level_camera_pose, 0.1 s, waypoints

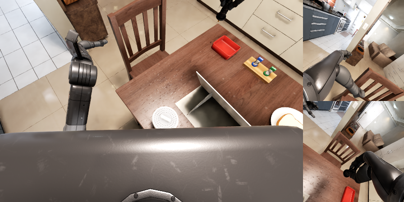R 239 268 431, 0 99 15, -64 -11 76, 8, tips 14 36 124, 21 58 126, 4 60 125, -12 54 121, -28 56 109. L -248 397 431, 29 36 89, 95 0 -32, 96, tips 15 21 118, 21 -115 119, 4 -116 120, -12 -116 116, -28 -113 96. Base. Camera 656, 0 93 37, 100 0 0
R560567358500599515436489576008t500500500i500500500m500500500r500500500l500500500 L438599358529536589595500468096t500500500i500500500m500500500r500500500l500500500 B500500500

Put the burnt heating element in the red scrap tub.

R576580370501599514461488591000t500509497i500495499m500494497 L438599358530536588595500468096t501500500m500499499r500500499l500500499
